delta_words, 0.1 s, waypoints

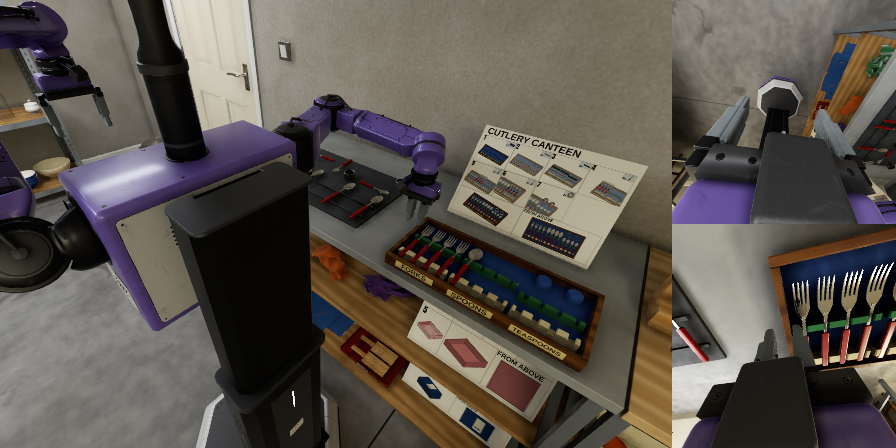R 245 546 762, 1 100 -1, 75 -1 -66, 25. L -619 304 788, 0 100 0, 67 0 74, 94. Base. Camera 1486, 2 60 80, 100 -3 0

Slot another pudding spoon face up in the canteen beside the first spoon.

R left 70 away 100 tipaway 0 L right 0 tipaway 0 B499500500
